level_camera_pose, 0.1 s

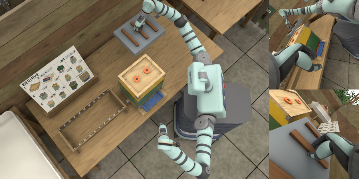R 21 1402 931, 0 100 0, -74 0 -67, 15, tips 13 26 104, 18 53 105, 4 53 106. L 155 1452 246, 0 100 0, 7 0 -100, 26, tips 12 -20 104, 17 -58 106, 3 -59 106. Base. Camera 1740, -1 94 34, 100 1 0
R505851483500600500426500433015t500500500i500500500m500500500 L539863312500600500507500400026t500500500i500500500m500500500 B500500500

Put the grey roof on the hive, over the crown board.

R505840476500600500425500434000t502520492i499488496m500491496 L539863311500600500507500400026
